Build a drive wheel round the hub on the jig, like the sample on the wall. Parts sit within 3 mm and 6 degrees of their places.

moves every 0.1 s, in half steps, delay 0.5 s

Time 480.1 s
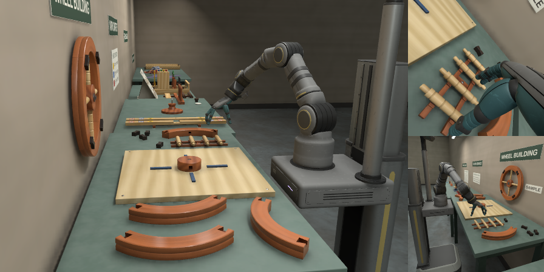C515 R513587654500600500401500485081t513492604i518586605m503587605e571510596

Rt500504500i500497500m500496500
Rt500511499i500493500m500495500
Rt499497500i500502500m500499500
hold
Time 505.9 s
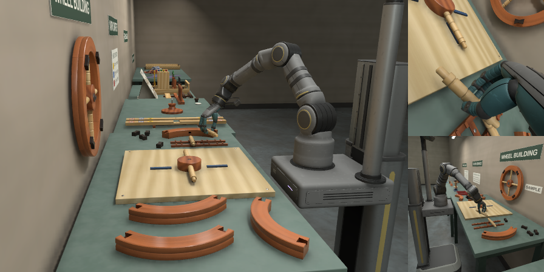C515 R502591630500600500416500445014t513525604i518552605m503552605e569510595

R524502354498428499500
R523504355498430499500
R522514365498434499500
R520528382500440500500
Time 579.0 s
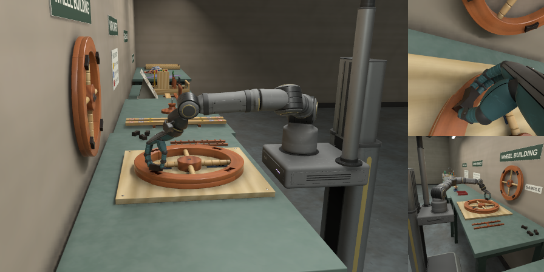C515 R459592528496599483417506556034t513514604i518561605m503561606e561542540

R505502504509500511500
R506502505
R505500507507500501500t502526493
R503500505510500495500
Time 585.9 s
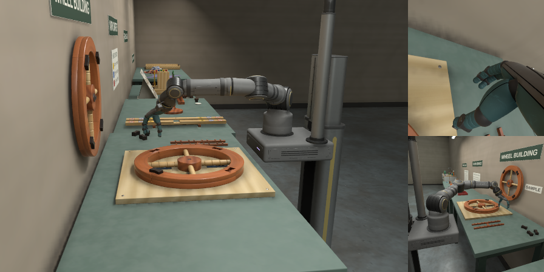C515 R444589616499600500421499562064t513501605i518578605m503578606e546543612

R450518648500518500500
R456538632500516500500
R466554609500516500500e449542564
R478564571500512500500e466546542
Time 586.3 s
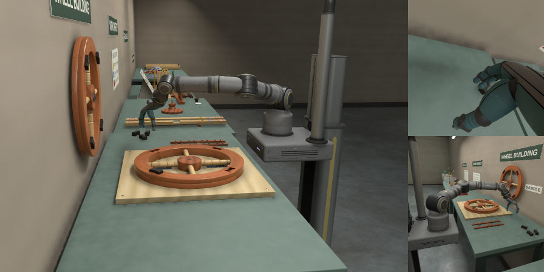C515 R436589641499600500429499570064t513501605i518578605m503578606e537542619

R489564540500508500500
R495546514
R499524504
hold
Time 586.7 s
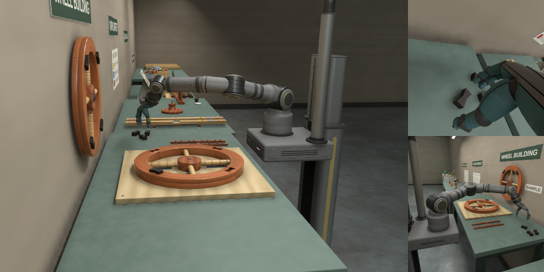C515 R428592664500600500436500577064t513501605i518578605m503578606e526544632

hold
hold
hold
hold
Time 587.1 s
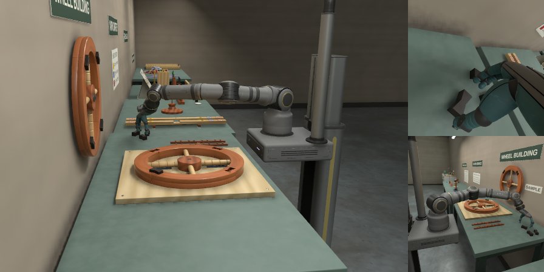C515 R426602671500600500440500580064t513501605i518578605m503578606e521551637

R500498500
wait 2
R501512498t500506500i499494500m501495500
R501524498500502500500t500511500i499489500m501489500
R501528498t500512500i500488500m500488500
R500522500t500511500i500488500m500488500
Rt500510500i500495500m500494500
Rt500503500i500495500m500494500
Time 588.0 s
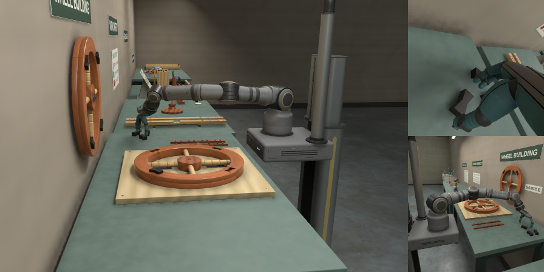C515 R426602671500600500440500580064t513501605i518577605m503578606e521551637

Rt500504499i500495499m500497499
Rt501518496i500487497m500493497
Rt503531490i499480494m500489496
Rt503534488i499479493m500489496
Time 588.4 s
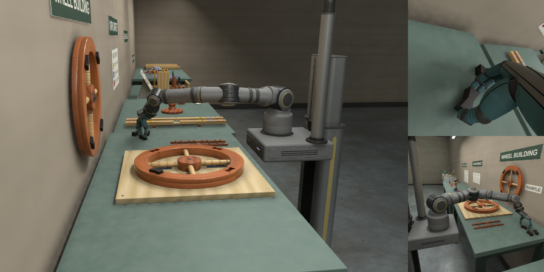C515 R426606670500600500440500580038t513513605i518564605m503564606e521553637

Rt503535488i499477493m500487496
Rt503534488
hold
Rt503533488
Rt503531490i500479494m501488497
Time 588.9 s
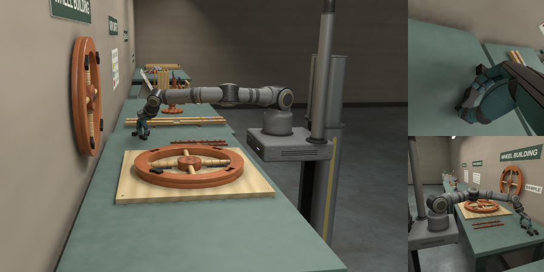C515 R426607670500600500440500580034t513515604i517561605m503562605e521553637

Rt502529491i500480494m501489497
Rt502528491
Rt502527492i500481495m501490497
Rt501525493i500482495
hold
R499502502i499483495
hold
Rt502524494i499484496
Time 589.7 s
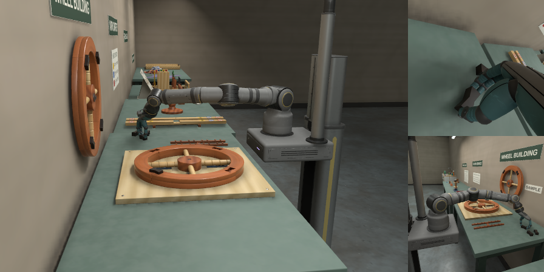C515 R426607670500600500440500580034t513515604i517561605m503562605e521553637

Rt502526493i500483496
R502502501t502527492i500482495m500490497
hold
Rt502528492
R500488500i499481495m500489497
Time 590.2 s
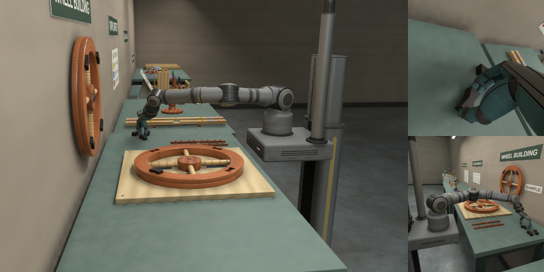C515 R426607670500600500440500580034t512515604i517561605m504562605e521553637

R500462500t503529491
R511432491501496498500
R530408475500494497500
R558408449501492496500t503527492i499482495
R584424425501490493500e579440412
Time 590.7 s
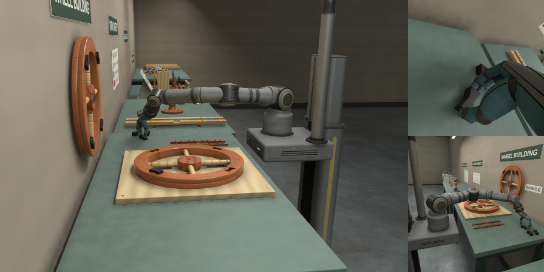C515 R426607670500600500440500580034t512515604i518561605m504562605e521553637

R604450405501490493500
R616472394502488491500
R622486391502490491500t502526493m500490497
R622496391502488491500
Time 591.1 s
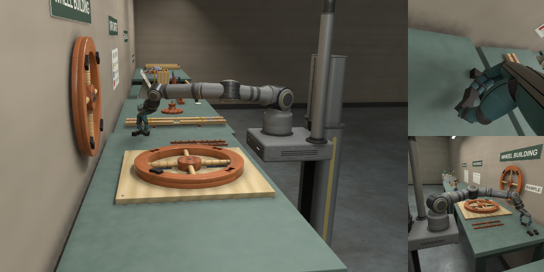C515 R427598669500600501439500579034t513515604i518561605m504562605e523549635

R622498391504490493500e623486435
R622500391504488493500e624492446
R622500391504490493500e625496458
R622500391502490491500e623500469
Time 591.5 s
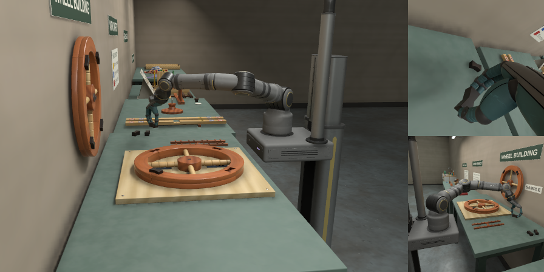C515 R442588655503600501435501576034t513515604i518561605m504562605e537539621

R620500390502490491500e619502479
R620500390502488491500e615508487
R620500390504488493500
R619500391504488493500
